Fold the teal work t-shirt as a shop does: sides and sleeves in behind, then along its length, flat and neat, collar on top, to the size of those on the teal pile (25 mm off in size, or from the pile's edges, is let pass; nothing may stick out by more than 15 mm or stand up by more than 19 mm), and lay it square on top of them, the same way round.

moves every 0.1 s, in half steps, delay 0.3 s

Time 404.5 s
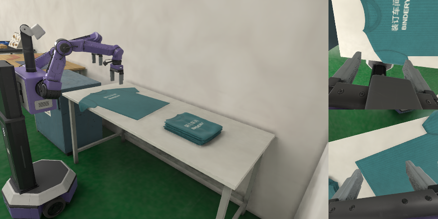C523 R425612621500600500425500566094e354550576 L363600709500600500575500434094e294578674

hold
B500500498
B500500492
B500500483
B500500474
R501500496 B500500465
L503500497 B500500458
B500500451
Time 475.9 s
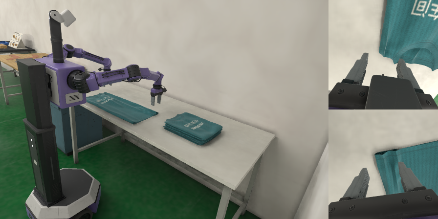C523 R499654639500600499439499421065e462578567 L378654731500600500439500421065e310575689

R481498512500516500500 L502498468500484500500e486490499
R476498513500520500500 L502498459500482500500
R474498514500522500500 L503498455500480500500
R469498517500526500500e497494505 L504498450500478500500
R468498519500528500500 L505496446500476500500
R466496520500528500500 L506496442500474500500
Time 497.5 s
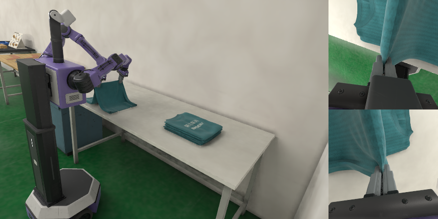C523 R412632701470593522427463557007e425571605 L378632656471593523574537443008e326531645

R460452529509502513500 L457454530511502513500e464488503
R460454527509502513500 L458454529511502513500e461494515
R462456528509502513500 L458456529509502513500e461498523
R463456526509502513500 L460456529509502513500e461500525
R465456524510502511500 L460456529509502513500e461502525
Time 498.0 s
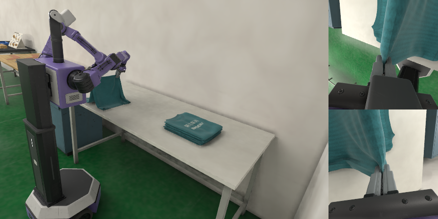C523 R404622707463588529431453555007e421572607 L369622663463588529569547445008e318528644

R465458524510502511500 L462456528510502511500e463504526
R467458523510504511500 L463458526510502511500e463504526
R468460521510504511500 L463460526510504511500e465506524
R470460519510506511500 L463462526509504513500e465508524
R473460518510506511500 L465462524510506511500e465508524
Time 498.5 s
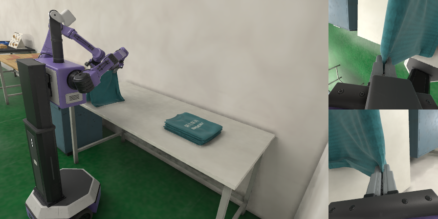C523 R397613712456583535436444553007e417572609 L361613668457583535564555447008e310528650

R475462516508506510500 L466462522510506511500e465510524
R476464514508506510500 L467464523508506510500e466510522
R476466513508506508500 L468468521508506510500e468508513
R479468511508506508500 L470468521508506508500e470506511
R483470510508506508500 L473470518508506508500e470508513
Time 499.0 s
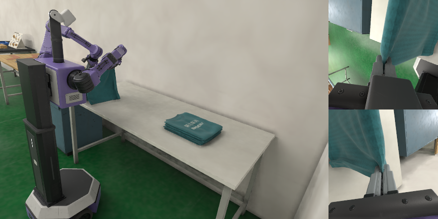C523 R391605716452577542442437552007e414571609 L353605674453578542558563448008e302530655

R483472508506506508500 L475472516506506508500e473506510
R483474508507506506500 L475476516506506508500e477502502
R485476509505506505500 L478476515506506508500e479498495
R488478507505504505500 L480480514
L486484507
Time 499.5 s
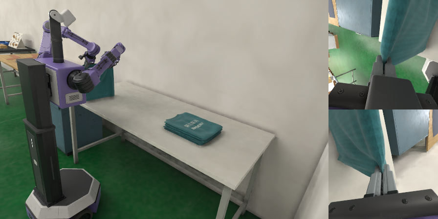C523 R387599718450573548448431551007e414568608 L348599678451573548552568449008e295532658

R495492503 L493492504
L498496501501500502500
hold
hold
hold
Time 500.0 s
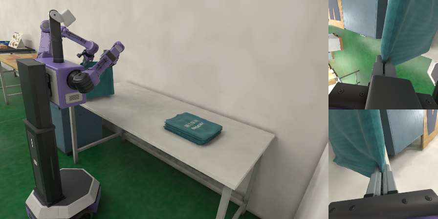C523 R386596719450571550450429550007e414568608 L345596680451571550550570449008e292532657

hold
hold
hold
hold
hold
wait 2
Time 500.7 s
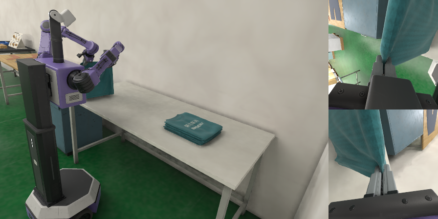C523 R386596719450571550450429550007e414568608 L345596680450571550550571449008e293531657

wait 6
R500498500
R500490500e504492499 L500490498e500492500
R500476498e504478499 L500476498e500476500
R500458498e504460499 L500458500e498460500
R500442498e498450500 L500444498e497448495
R500434500e496446501 L500436498e498444493
R500434500e496446501 L500436498e498442493
R500440500e498446501 L500440500e499444498
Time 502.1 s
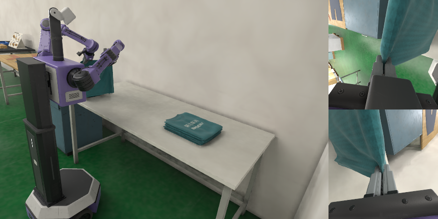C523 R386591719450571550450429550007e414563608 L345591680450571550550570449008e292526656

R500446500e500446500 L500444500e498446500
R500448500e502446499 L500448500e500446500
R500448500e502446499 L500448500e500446500
R500446500e502446499 L500446500e500446500
R500446500e502446500 L500446498e500446500
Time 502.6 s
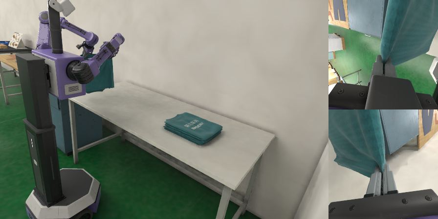C523 R386578719450571550450429550007e413552608 L345578680450571550550570449008e292515656

R500450500e504444499 L500450498e501446502
R500460500e507448498 L500462498e502452507
L500478500
hold
hold
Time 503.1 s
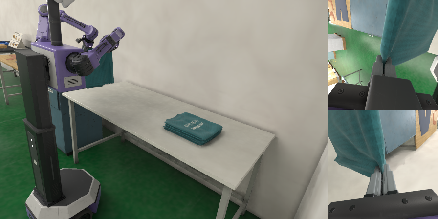C523 R386568719450571550450429550007e414540608 L345568679450571550550570449008e293504656

hold
hold
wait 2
B500500497
B500500490
B500500483
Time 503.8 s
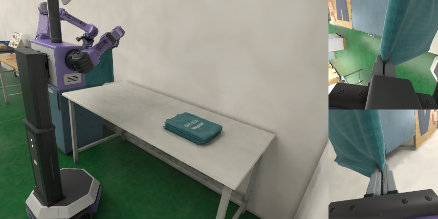C523 R386567719450571550450429550007e414539608 L345567680450571550550570449008e293502657

B500500476
R505498497 L503498497 B500500469
R503498497500502500500 B500500462
R503498497 B500500456
L502498499502502500500 B500500450
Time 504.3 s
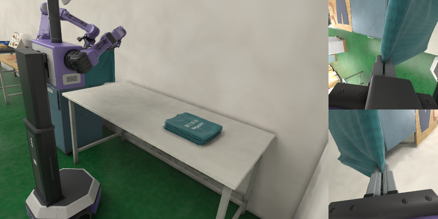C523 R394567716453571552453429553007e416539603 L351567679453571553547570447008e299502660

B500500445
R502498499 B500500440
B500500435
B500500430
B500500426
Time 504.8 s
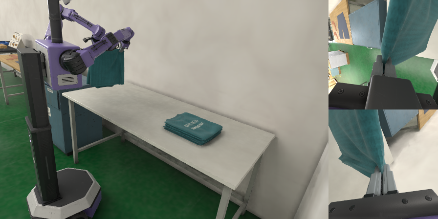C523 R420567703463571560464429561007e422538586 L371567674464571561536571439008e317502665

R501498496 B500500422
B500500420
B500500418
B500500416
B500500414
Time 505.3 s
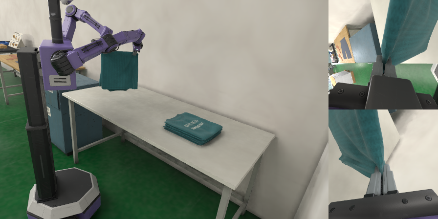C523 R453567676481571568481429568007e424538562 L399567661481570568519571432008e345502666

B500500413
B500500413
B500500414
L499500498 B500500415
B500500417
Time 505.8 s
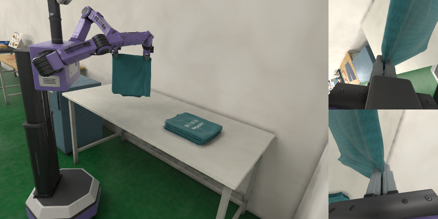C523 R481567634503571571503429571007e418538535 L425567637503570571497571430008e375502659

B500500419
L498498500 B500500422
B500500425
B500500429
B500500433
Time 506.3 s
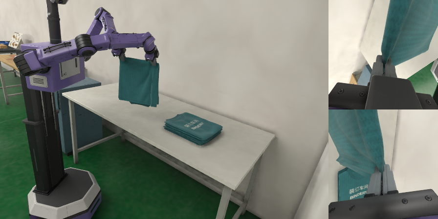C523 R494567587524571566525429566007e404538512 L441567607525570567475571434008e401502643

R500500502 B500500438
B500500443
L500500502 B500500449
B500500455
B500500462
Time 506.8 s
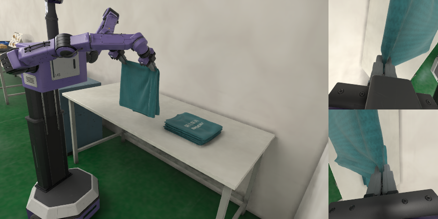C523 R494567547540571558540429558007e389538497 L448567579541570558460571442008e417502625

R499498504 L500500502500500502500 B500500468
B500500475
L499498504 B500500481
B500500488
R501500502
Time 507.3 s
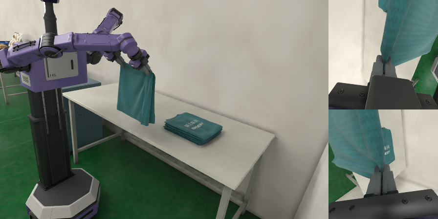C523 R489567524548571552548429551007e379538491 L448567563549571552451571449008e424502614

L500500502 B504500500
B510500501
B517500501
B524500501
B532500501
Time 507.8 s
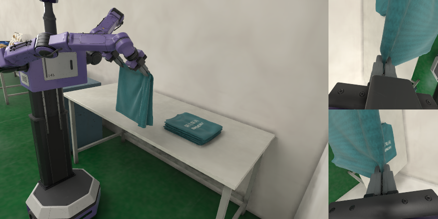C523 R488566519550571550550429550007e379538489 L448567560550571550450571450008e426502611

R503502497 B538500501
B544500501
B550500501
B556500501
B560500502
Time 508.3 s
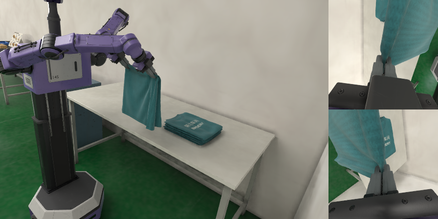C523 R501567510550571550550429550007e393538478 L461567550550571550450571450008e440502601

B564500502
B567500502
B570500501
B572500502
B574500502
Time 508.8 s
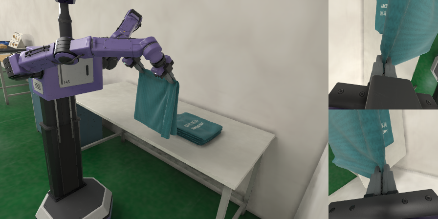C523 R526567491549571551550429550007e419538459 L486567531549571550450571450008e465502581

B574500502
B574500501
B573500502
B571500502
B568500502
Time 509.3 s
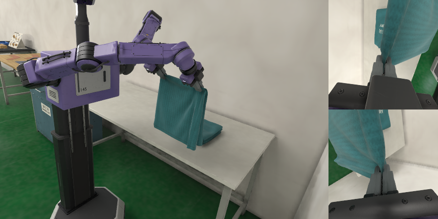C523 R557567468549571551549429551007e450538435 L517567508549571551450571450008e496502558

B565500501
B562500501
L498498501 B558500501
B553500501
B547500501
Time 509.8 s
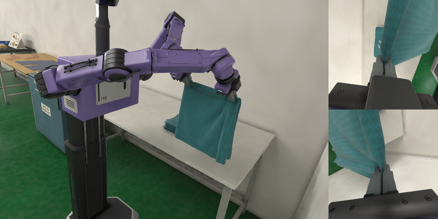C523 R587567447549571551549429551007e479538414 L546567486549571551450571449008e524502536

B541500501
B534500501
B528500501
B521500501
B513500500
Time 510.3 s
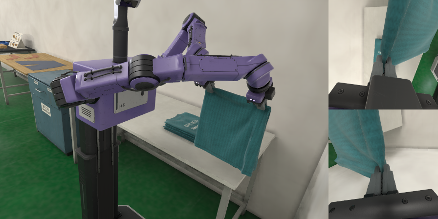C523 R608567432548571551549429551007e499538399 L567567471548571551451571449008e543502522

B506500500
hold
hold
hold
hold
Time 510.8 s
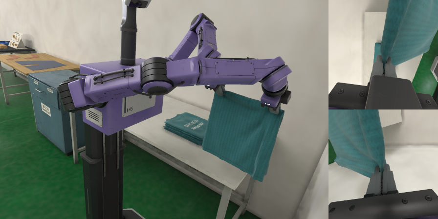C523 R614567427548571552549429551007e504538395 L574567467548571551451571449008e548502519

hold
hold
hold
hold
hold
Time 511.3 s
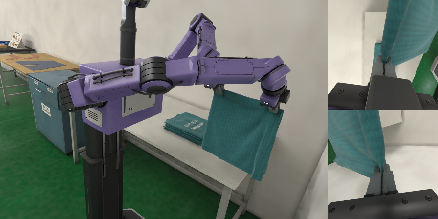C523 R614567428548571552549429551007e504538396 L573567467548571551451571449008e548502519

hold
hold
hold
hold
hold
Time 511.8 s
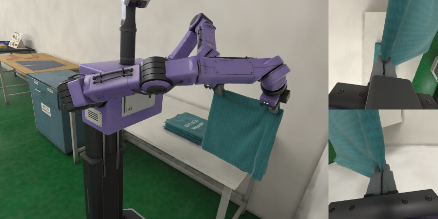C523 R614567428548571551549429551007e504538396 L573567467549571551451571449008e548502519

hold
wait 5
B501500503
B502500508
B504500515
B506500522
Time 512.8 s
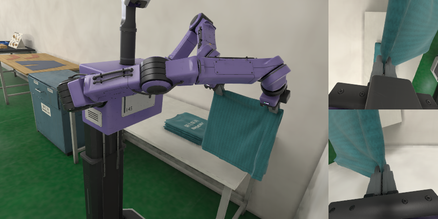C523 R614567428548571552549429551007e504538396 L573567467548571551451571449008e548502519

R501500502 L501500502 B508500529
B510500536
R501500504 B512500542
B513501548
B515501554
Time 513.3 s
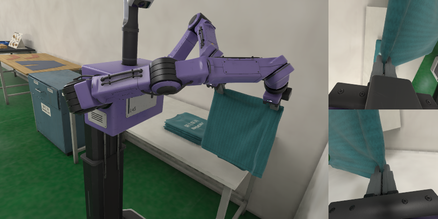C523 R620567439544571556544429555007e513538398 L576567475544571555456571445008e547502524

L500500502 B517501558
B518501562
B519501568
R500500502 L500500502 B520501572
B521502576
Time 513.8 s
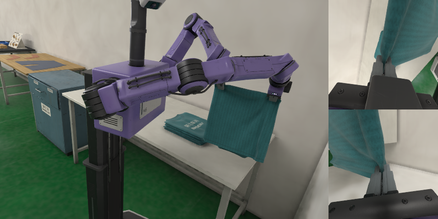C523 R630567468532571563532429563007e534538406 L580567494532571563467571437008e542502536

B522502579
B523502581
L500498502500498500500 B524502582
B524502585
B524502586
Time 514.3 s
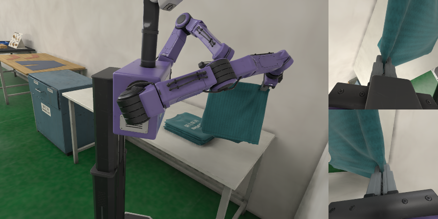C523 R634567511512571570513429570007e560538424 L579567521513571569486571430008e530502551

R498498501 B524502586
B524502586
L498500500 B524502585
B524502584
B524502583
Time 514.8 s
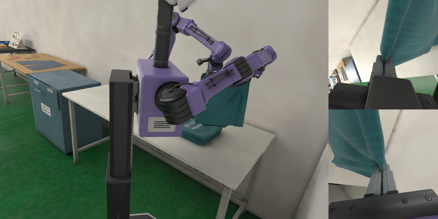C523 R625567557490571570491429570007e581538451 L569567550489571570509571430008e513502563

B523502581
B522502577
B520502574
B519502570
B519502566
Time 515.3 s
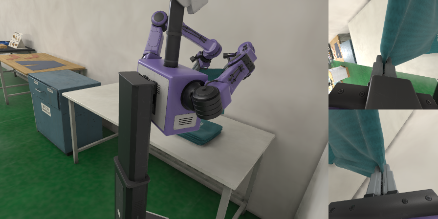C523 R602567597469571564470429564007e593538483 L551567573469571563530571436008e494502568

R500498498 B518502561
B516502556
R502500499 B514501550
B513501544
B511501540
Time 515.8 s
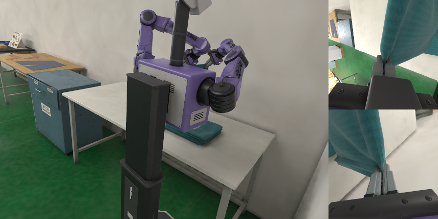C523 R577567623455571554455429555007e595538509 L533567587455571554545570445008e478502569

L501498496 B509501534
R502498499 B507501527
B506501520
L502498499 B504501514
R503498497 B501501507
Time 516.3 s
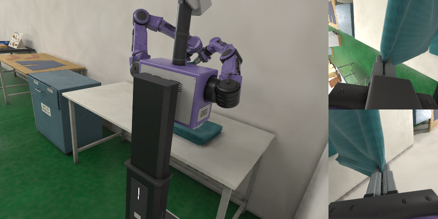C523 R560567634448571548448429548007e593538524 L521567593448571547552570452008e470502567

hold
L501498496
hold
R500500500
hold
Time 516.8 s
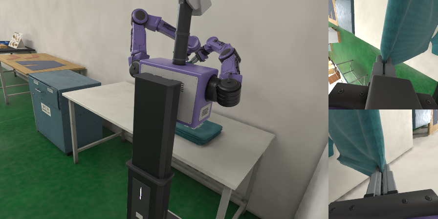C523 R557567635447571546447429547007e593538527 L519567593447571546553571453008e469502567

hold
hold
L500500498
hold
hold
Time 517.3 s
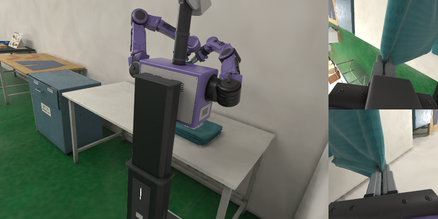C523 R557567636447571546447429547007e593538527 L519567593446571546553571453008e469502566

B500500500
hold
hold
hold
hold
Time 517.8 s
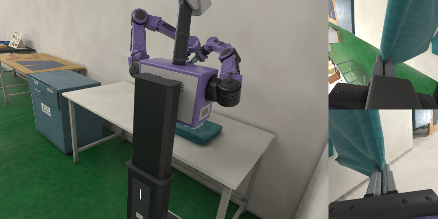C523 R557567636447571546447429547007e593538527 L519567593446571546553571453008e469502566

hold
hold
hold
hold
hold
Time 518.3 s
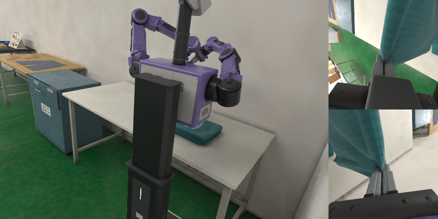C523 R557567636447571546447429547007e593538527 L519567593446571546553571453008e469502566

hold
hold
hold
hold
hold
hold
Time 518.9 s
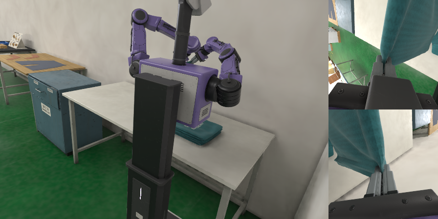C523 R557567636447571546447429547007e593538527 L519567593446571546553571453008e469502566

hold
R496504501 L496504499
R491508504 L492508500502500499500
R484514504 L485512502
R482516506 L483514504
R480518505 L481518503
R480518505 L483520502
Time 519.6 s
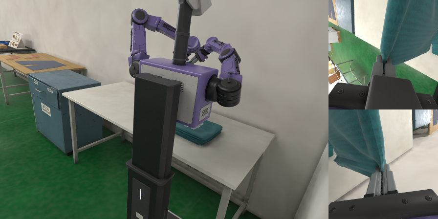C523 R556568636447571546447429547007e592539527 L518568593447571546553571453008e468502567

R480520505502498499500 L483522502500498500500
R478522505 L483524502
R478526505500498500500 L483526502500498500500
R479530503500498500500 L481530501500498500500e489514518
R481532503 L483532502500498500500
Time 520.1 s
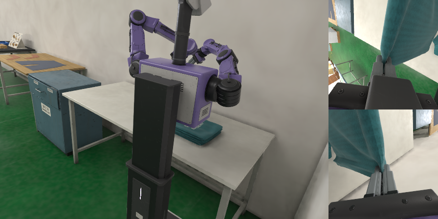C523 R552572637447571546447429546007e590541529 L515572594447571546554571454008e465504569

R483534502500498500500 L484534500
R483538502500498500500 L486536499500498500500
R485540500 L486538497
R486542499500498500500 L488542497500498500500
R486544499 L488544497e504518524
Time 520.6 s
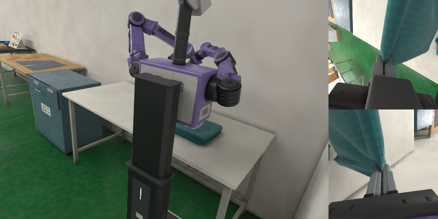C523 R548578638446571546446429546007e588544530 L511578595446571546554571454008e463507572

R488544499 L490544498500498500500e506518524
R492544498 L495544497e510518525
R501542496 L501542494
R509542490 L509542490
R518538484 L517538482
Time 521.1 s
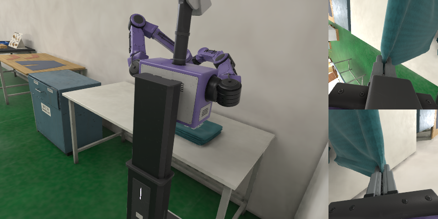C523 R545587638446571545446429545007e589547531 L509587594445571545554571455008e465510577

R524534477 L524534477
R527526476 L527526476
R527520476 L527522476
R527514476 L524516477499500498500e535504507
R526512478 L526514478e532504506
